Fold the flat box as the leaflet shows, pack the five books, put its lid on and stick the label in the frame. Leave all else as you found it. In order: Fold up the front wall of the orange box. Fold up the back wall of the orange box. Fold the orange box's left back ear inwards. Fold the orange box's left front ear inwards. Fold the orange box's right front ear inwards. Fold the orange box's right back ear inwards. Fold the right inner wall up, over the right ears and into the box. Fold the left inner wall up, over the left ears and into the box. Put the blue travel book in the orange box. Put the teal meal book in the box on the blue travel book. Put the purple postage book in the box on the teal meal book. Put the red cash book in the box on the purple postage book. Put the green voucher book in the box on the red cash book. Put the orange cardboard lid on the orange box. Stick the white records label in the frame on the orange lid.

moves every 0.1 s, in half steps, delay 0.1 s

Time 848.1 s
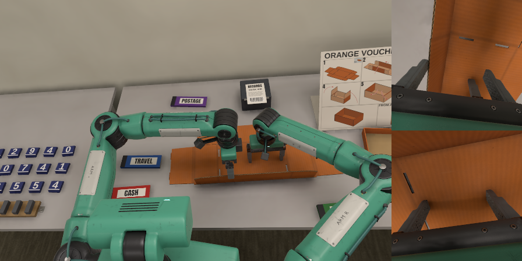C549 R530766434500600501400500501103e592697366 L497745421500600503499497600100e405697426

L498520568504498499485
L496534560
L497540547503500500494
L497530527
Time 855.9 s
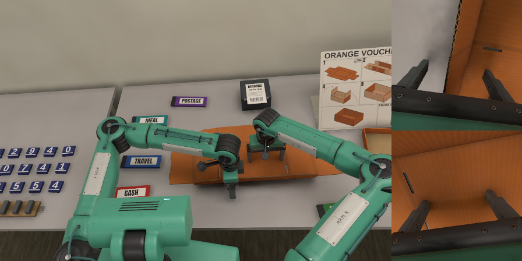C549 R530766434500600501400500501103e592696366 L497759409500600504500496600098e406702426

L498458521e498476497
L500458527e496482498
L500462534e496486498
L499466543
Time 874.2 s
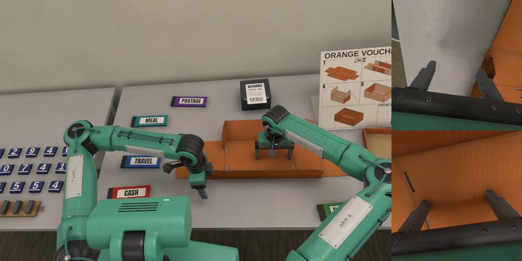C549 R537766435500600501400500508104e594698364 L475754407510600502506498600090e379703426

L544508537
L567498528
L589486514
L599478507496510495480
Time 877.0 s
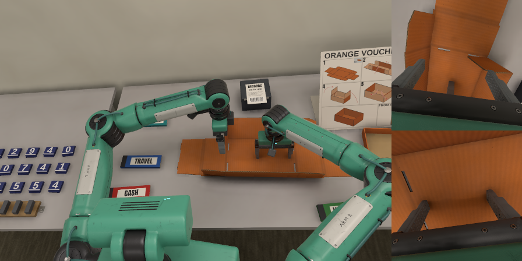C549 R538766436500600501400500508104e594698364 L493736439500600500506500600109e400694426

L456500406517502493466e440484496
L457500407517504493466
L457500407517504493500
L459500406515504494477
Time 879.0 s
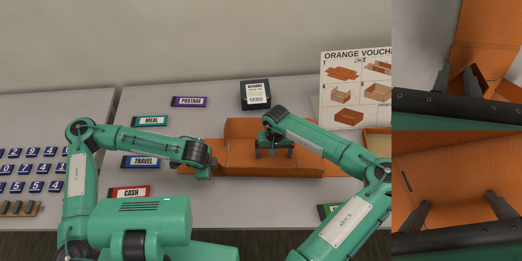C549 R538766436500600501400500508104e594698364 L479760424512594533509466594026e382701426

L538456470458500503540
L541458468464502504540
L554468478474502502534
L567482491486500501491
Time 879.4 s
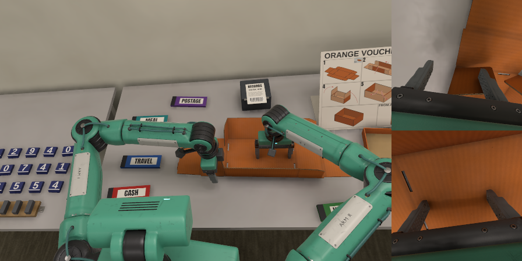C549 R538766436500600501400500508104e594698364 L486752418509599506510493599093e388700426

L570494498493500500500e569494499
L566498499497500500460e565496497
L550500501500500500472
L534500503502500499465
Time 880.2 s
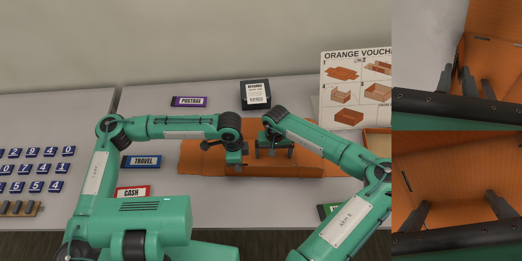C549 R538766436500600501400500508104e594698364 L505749418509600499510500599013e408700426

hold
L498496501500500500528
L494474499
L489446498500500500530
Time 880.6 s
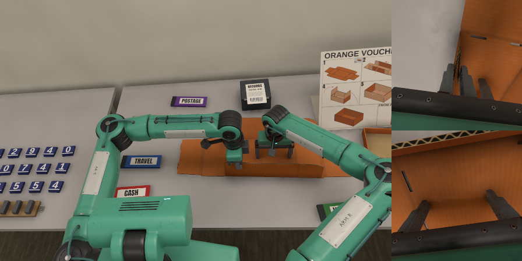C549 R538766436500600501400500508104e594698364 L505749419508600499510500599019e408700426

L472416503
L455406513500500500530e461452494
L460446547501500504500e472470496
L474496583500500510539e494498499
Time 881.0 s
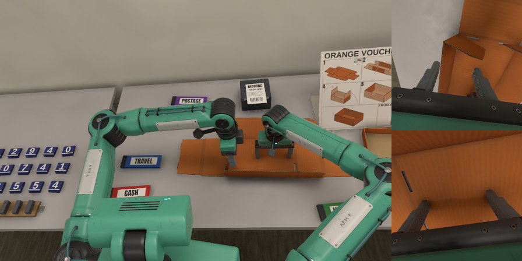C549 R538766436500600502400500508104e594698364 L498732421508600500510499599079e402691425

L482524602499500513500e511512502
L484524598501500512500
L489514560
L496506522
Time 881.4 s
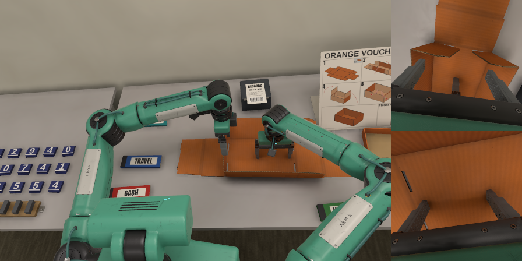C549 R538766436500600501400500508104e594698364 L495735441500600499510501600109e404693425

hold
hold
L500502503
L500506503503502500500
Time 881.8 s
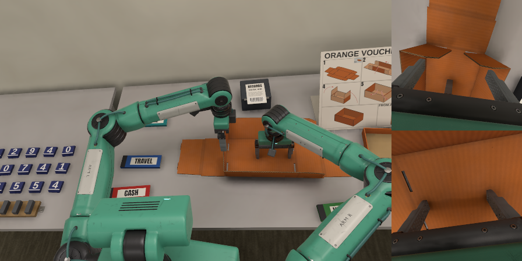C549 R538766436500600501400500508104e594698364 L495736442500600500510500600109e404693425

L500526503
L500546500
L498538501
L500520500500498500473
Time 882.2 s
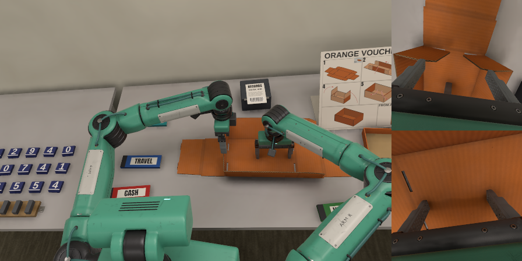C549 R538766436500600501400500508104e594698364 L495741442500600501511499599108e403696426

L498524501
L500528500497500500460
L498528501497500500474
L499528498496500501470
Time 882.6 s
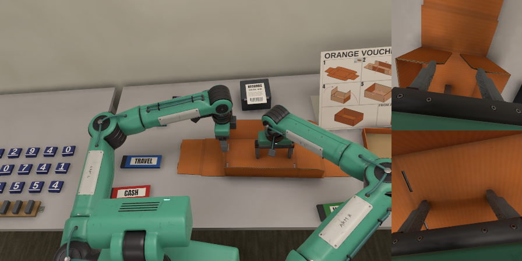C549 R538766436500600502400500508104e594698364 L495743442501600503510497599064e403697426

L499532498494500502500
L500528500e501512502
L500526500496500501500e501512502
Le501512502
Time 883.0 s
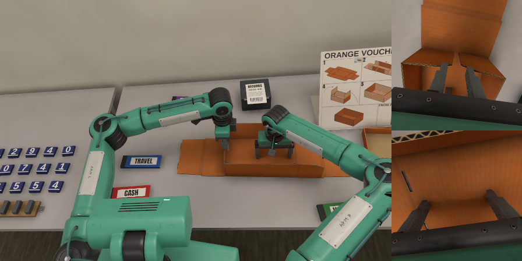C549 R538766436500600502400500508104e594698364 L494746442500600501510499599032e403698426

hold
hold
R505490489496502501486
R513444488496506501460e505470484
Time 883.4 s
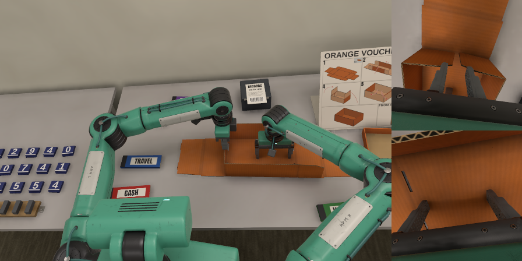C549 R538766436500600502400500508104e594698364 L494746442500600501510499599032e403698426

R519396489e508452474
R522378479500502500464e511448467
R538386457
R559406438498500501487
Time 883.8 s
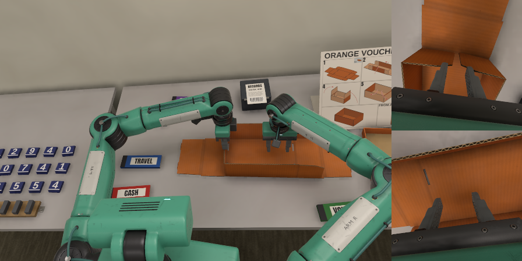C549 R542745432500600500401500511038e598688355 L495746442500600500510500599032e403698426

R566444427499500506500
R564478424501500509492
R562496425500500510500
R562496425500500510492
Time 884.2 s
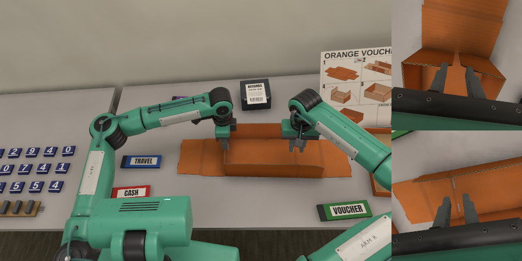C549 R554735418496600501401496511022e606689341 L495746442500600500510500599032e403698426

R562496425500500510500e537528404
R557506432500500510500e529528410
R535558460e519538444
R512604496500500503500e508534484
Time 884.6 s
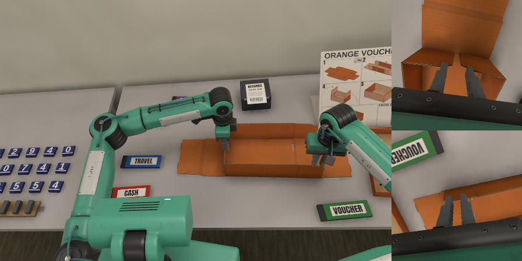C549 R568735402489599502401489511014e614695320 L495746442500600500510500599032e403698426

R501582546
R502532585 L498524501
R493504592
R481500576
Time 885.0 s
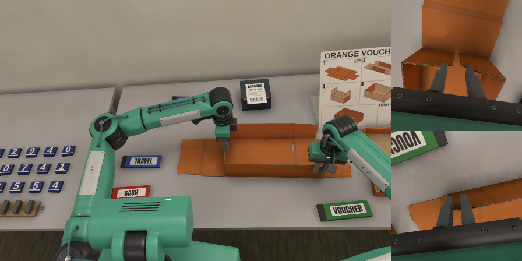C549 R570750410487599501401487511014e614699325 L495746442500600500510500599032e403698426

R467500561
R456498552
R443498537e474484553
R434498521
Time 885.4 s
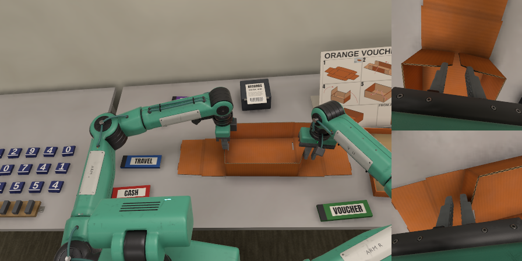C549 R564750423487599501401487511014e609697339 L495746442500600501510499600032e403698426

R431498503
R436500490
R442500478500500500500
R452500471
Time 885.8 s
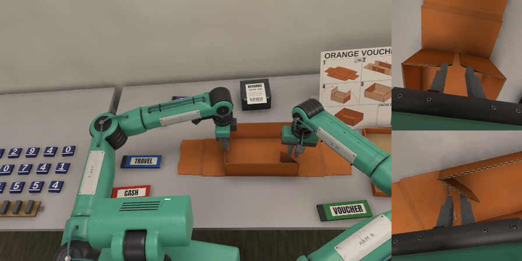C549 R549750425488599501401488511014e605694346 L495746442500600501510500600032e403698426

R466500473
R480500480
R492500489
R499494498
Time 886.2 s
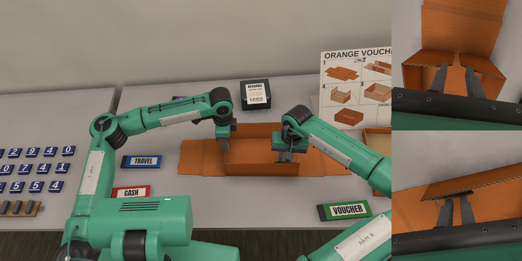C549 R543750420488599502401488511014e605694346 L495746442500600500510500600032e403698426

R516472515e495488504
R528454529e492480506
R522464524
R507486510
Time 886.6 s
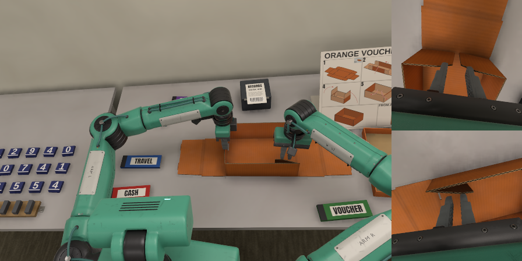C549 R546745422487599501401487511014e605692346 L495746442500600500510500600032e403698426

R501498502
hold
hold
hold
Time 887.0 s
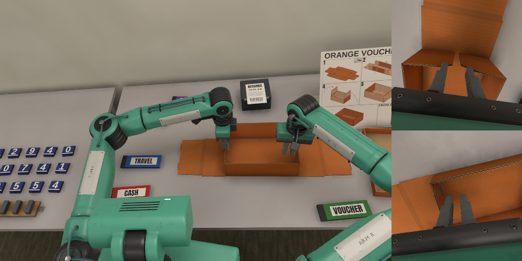C549 R547743423487599501401487511014e605691346 L495746442500600500510500599032e403698426

R498502501
R498502504
hold
hold
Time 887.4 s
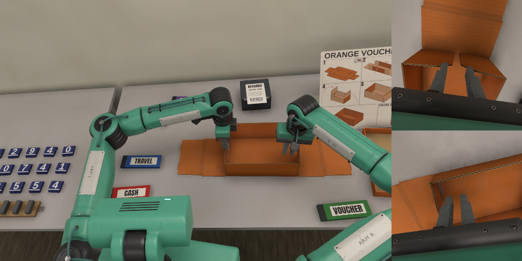C549 R547744424487599501401487511014e605691346 L495746442500600500510500599032e403698426

hold
R523458508
R548422525
R562438561
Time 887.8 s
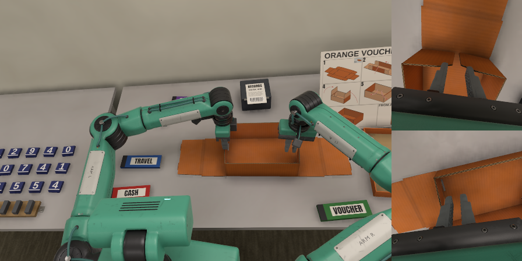C549 R551738425488599501401487511014e605691346 L495746442500600500510500599032e403698426

R566482595e469492550
R569506613e458498568
R569508616e449504576
R568508614e439510583
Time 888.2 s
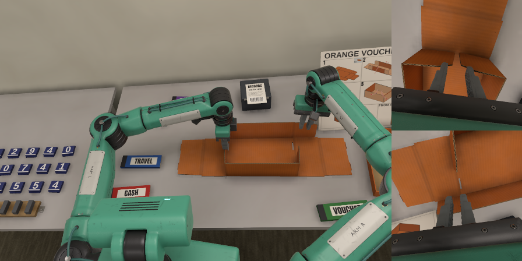C549 R565733445487599500402487511014e599688354 L495746442500600500510500599032e403698426

R565518606503500498500e435516584
R541566567
R512610516
R495586456500500497500
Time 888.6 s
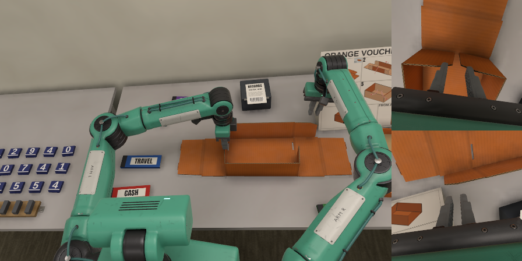C549 R576743462487599501402487511014e589692369 L495746442500600500510500599032e403698426

R485534417
R474502413
R466502429e534492451
R455502448498500501500
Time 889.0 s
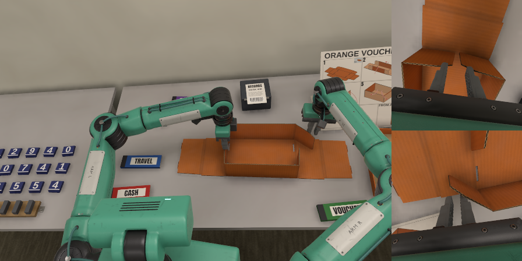C549 R572750447488599502401488511014e599697357 L495746442500600500510500599032e403698426

R445500461
R436498477
R431498493
R432500512
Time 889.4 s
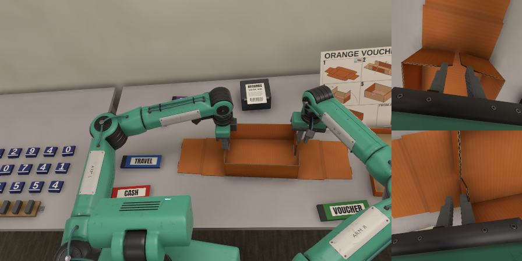C549 R560750440488599502401488511014e602695353 L495746442500600500510500599032e403698426

R437500526
R447500536
R458500538
R473500534
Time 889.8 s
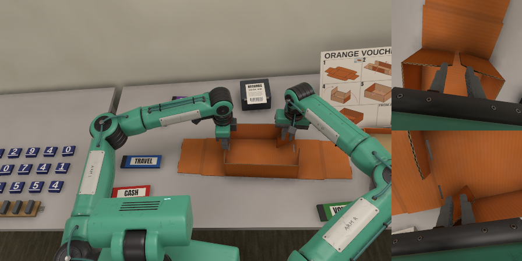C549 R548750447488599501401488511014e595695363 L495746442500600500510500599032e403698426

R486498525
R495498514e488494511
R500494500
R513474481
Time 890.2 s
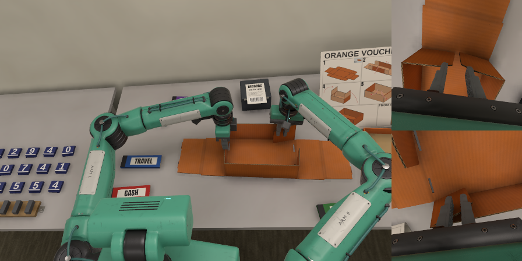C549 R546750450488599501401488511014e592694366 L495746442500600500510500599032e403698426

R527446463
R539420459
R544412465
R530440480
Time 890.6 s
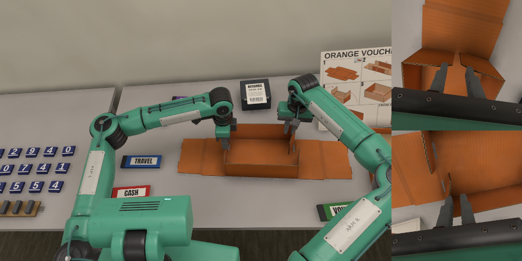C549 R552738443488599502401488511014e596690359 L495746442500600501510499599032e403698426

hold
R498500501
hold
hold
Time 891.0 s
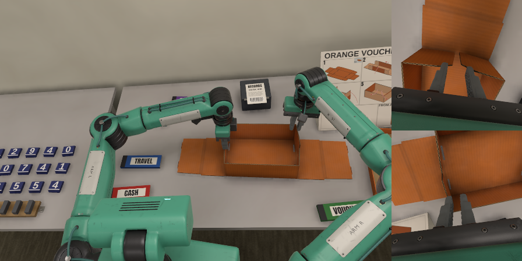C549 R555733441488599501401488511014e598688356 L495746442500600500510500599032e403698426

hold
hold
R548512478499502496539e520504470
R599524456499502491540e541514441
R625530444499504491540e547520429
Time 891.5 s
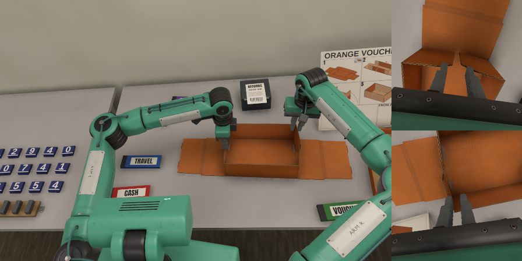C549 R562734438490599501401490512026e602689349 L494746442500600500510500599032e403698426

R616534448497504490540e539522435
R591550466499502491540e527524456
R564566483499500496524
R551574492
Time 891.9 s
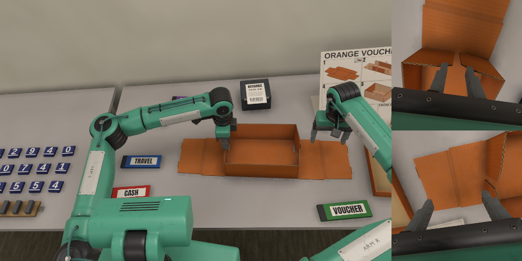C549 R584744429496600501401496514101e609695338 L495746442500600500510500599032e403698426

R545572494
R528574497
R507572500
R496558501
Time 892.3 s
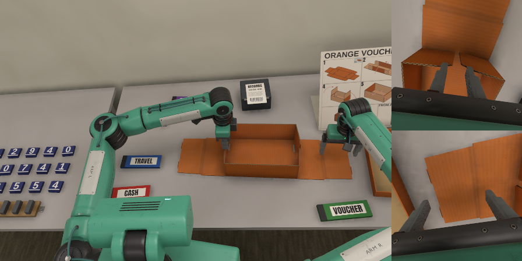C549 R592758428496600500401496514100e610700337 L495746442500600500510500599032e403698426

R496542501
R498522501
hold
hold
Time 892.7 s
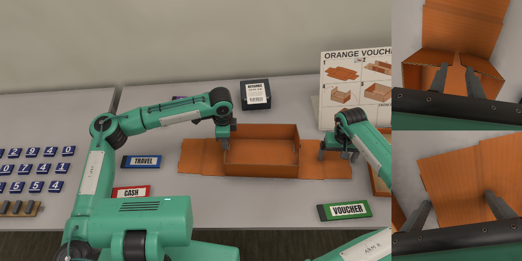C549 R592766428497600501401497514100e611703337 L495746442500600501510500599032e403698426

R490506503
R482504506500498503500
R482494506e496494508
R489484505e496490505
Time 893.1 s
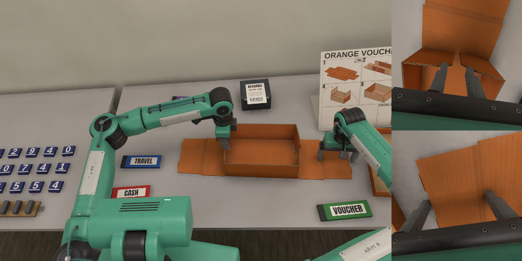C549 R591766428497600500401497514101e610703338 L495746442500600500510500599032e403698426

R502482503
R510492500
R512506499501500502500
R503516500
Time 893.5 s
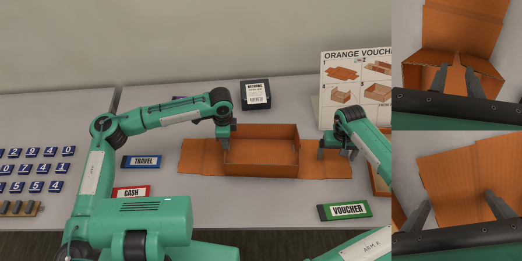C549 R591765428496600500401496513100e610702338 L495746442500600500510500600032e403698426

R488512501
R480502502
R480494502
R487482502
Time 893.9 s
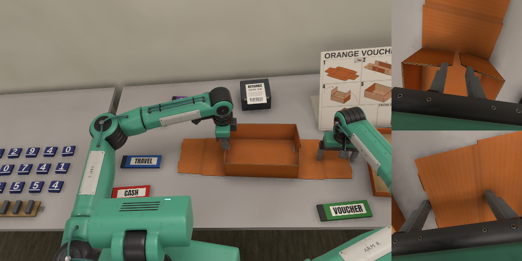C549 R590766429497600500401497514101e610702338 L495746442500600500510500600032e403698426

R487460502501500509500
R484440502502500513489
R480420502502498520500
R476406505503498528479e498478497
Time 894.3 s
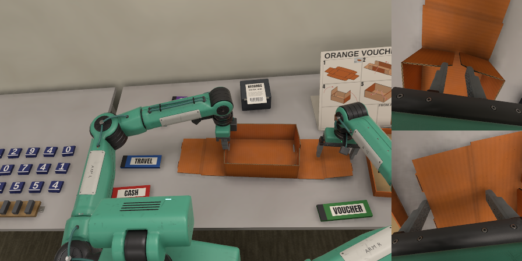C549 R589759429493600501401493514094e610701337 L495746442500600500510500600032e403698426

R472400506505500534500
R463402507506500535483
R453412507504500529500
R441426508504500519494
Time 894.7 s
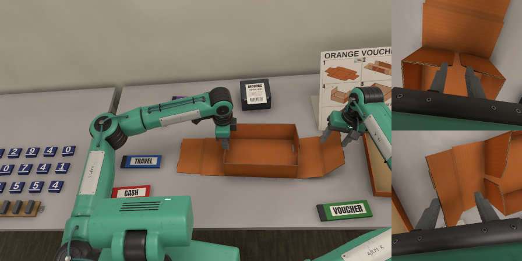C549 R583737430469595504406469513056e610696337 L495746442500600500510500600032e403698426

R434448508502500506500
R428468510499500496500e483472525
R417490511497498485500
R409504511496500478500
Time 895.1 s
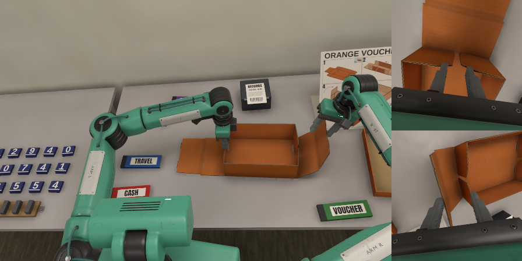C549 R569727432467594505407467513050e607691342 L495746442500600500510500600032e403698426

R408512513498500477500
R412514512498500480500
R424518508498500487500
R437524509499500491503e474488536
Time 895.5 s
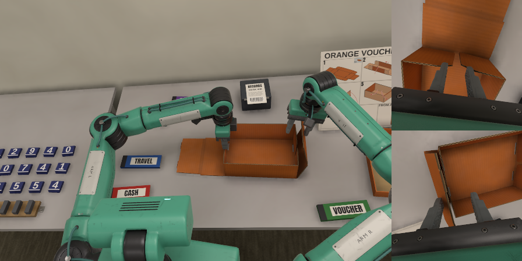C549 R553729434482598502403481513050e602687349 L495746442500600500510500600032e403698426

R450530506499500496500
R457536506
R468546503
R478548504
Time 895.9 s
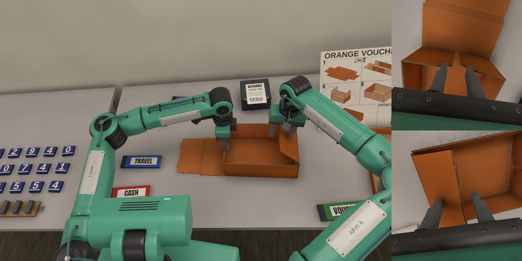C549 R541735435486599502402486513053e597686356 L495746442500600501510499599032e403698426

R490532503
R497514500
R500504500
hold
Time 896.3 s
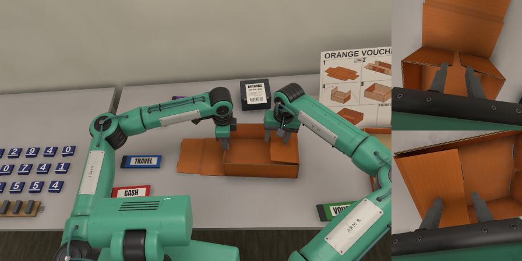C549 R538741436486599502402486513053e597689357 L495746442500600500510500599032e403698426

hold
R512506499500500500477
R522508496500500500461
R525508497499500496500
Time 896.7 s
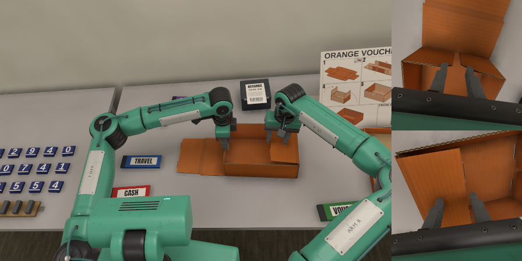C549 R540742435486599502402486513037e597689357 L495746442500600500510500599032e403698426

R520506498497500490500
R512504499498500487500
R504504499498500487500
R500504500497500472500e472474526
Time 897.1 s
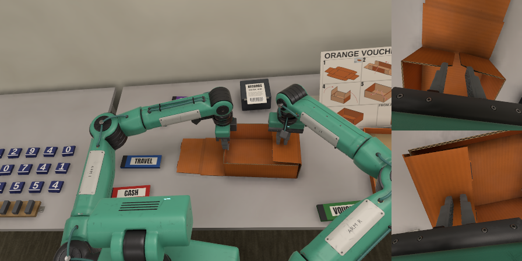C549 R544743435493600501401493513014e598689357 L495746442500600500510500599032e403698426

R503504500496500461524
R509500499496500471500
R520496498497500490540
R528496497
